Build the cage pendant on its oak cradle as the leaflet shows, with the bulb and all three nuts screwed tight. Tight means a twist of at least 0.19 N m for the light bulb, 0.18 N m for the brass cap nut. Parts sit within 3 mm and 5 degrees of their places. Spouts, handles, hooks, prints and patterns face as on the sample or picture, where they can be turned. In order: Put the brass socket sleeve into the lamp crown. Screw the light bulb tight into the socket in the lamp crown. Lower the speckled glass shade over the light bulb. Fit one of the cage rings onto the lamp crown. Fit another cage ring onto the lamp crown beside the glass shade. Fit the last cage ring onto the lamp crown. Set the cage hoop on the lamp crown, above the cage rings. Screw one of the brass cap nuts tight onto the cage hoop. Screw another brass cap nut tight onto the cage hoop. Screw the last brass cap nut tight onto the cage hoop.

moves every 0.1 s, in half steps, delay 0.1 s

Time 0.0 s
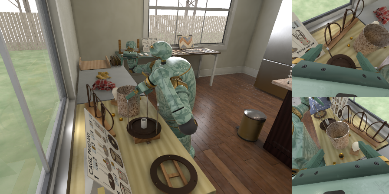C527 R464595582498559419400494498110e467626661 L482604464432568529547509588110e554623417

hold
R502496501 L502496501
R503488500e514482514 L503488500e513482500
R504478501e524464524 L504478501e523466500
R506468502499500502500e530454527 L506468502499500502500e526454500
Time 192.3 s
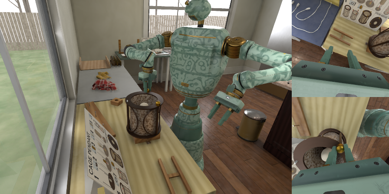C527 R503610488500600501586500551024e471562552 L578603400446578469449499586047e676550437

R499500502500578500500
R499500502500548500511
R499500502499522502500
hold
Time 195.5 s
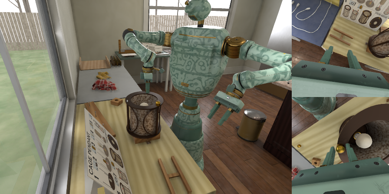C527 R503610488500600501518501402035e471532548 L578603400446578469449499586047e676550437

R499500502500386500500
R500498500500386500500
R500498500500388500500
R502498501500394500500
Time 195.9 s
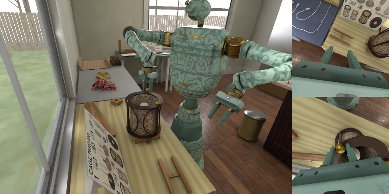C527 R503610488500600500584500447035e471529547 L578603400446578469449500586047e676550437

R499500502500432500500
R500500500500474500500
hold
R499500502502500501465
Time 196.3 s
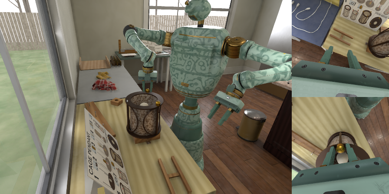C527 R503610488500600500600500495035e472527547 L578603400446578469449499586047e676550437

hold
hold
R500498500
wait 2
R500498500500546500500
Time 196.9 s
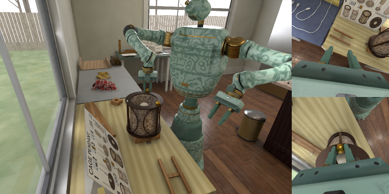C527 R503610488500600501600500495025e472527546 L578603400446578469449500586047e676550437

R499498502500590500500
R499498502500610500500
R499498502500610500500
R499498502500612500500
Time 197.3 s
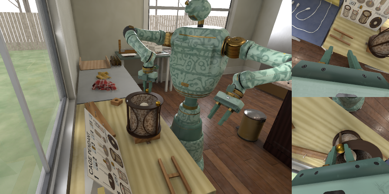C527 R503610488500600501584500446025e471529547 L578603400446578469449499586047e676550437

R499498502500612500500
R499498502500610500500e494524507
R499498502500612500500
R501498502500612500500
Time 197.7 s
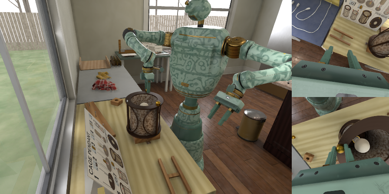C527 R503610488500600500520500402025e470533548 L578603400446578469449499586047e676550437

R501498502500610500500
R501498502500612500500
R501498502500612500500
R501498502500612500500
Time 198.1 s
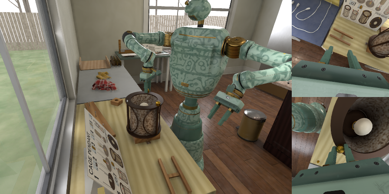C527 R503610488500600500442500419025e469537549 L578603400446578469449499586047e676550437

R501498502500610500500
R501498502500612500500
R501498502500612500500
R501498502500612500500
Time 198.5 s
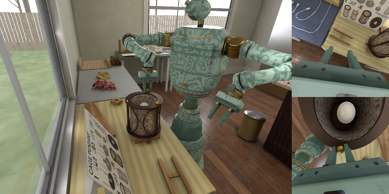C527 R503610488500600500401500486025e469542550 L578603400446578469449499586047e676550437

R501498502500610500500
R502498501500610500500
R502500501500610500500
R502500501500612500500
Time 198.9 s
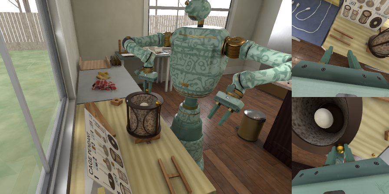C527 R503610488499600500422500562025e469547551 L578603400446578469449499586047e676550437

R502500501500610500500
R502500501500612500500
R502500501500610500500e506538502
R502500501500610500500
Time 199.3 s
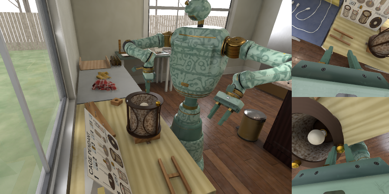C527 R503610488499600500492500600025e469552551 L578603400446578469449499586047e676550437

R502500501500610500500
R500500500500612500500
R500500500498612499500
R500500500498612499500
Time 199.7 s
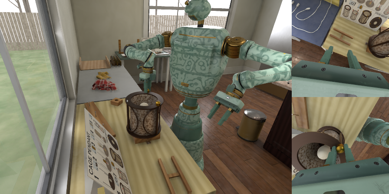C527 R503611488499600500566500575025e471559552 L578603400446578469449499586047e676550437

R500500500500604500500
R500500500500580500500
R500500500500548500511
R500500500500522500500
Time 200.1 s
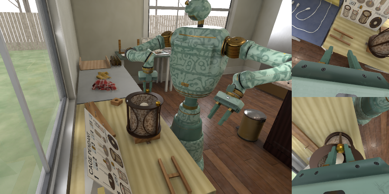C527 R503611488499600501599500512025e472565552 L578603400446578469449499586047e676550437

hold
hold
R501498502500492500500
R501498502500456500500
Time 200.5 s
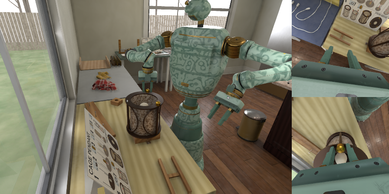C527 R503611488499600501600501502036e473566552 L578603400446578469449499586047e676550437

R500498500500414500500
R500498500498392499500
R500498500498390499500
R500500500500390500500
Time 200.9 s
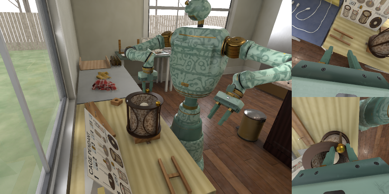C527 R503611488499600500586500551036e471562552 L578603400446578469449499586047e676550437

R500500500500390500500
R500498500500390500500
R499498502500390500500
R499498502500390500500
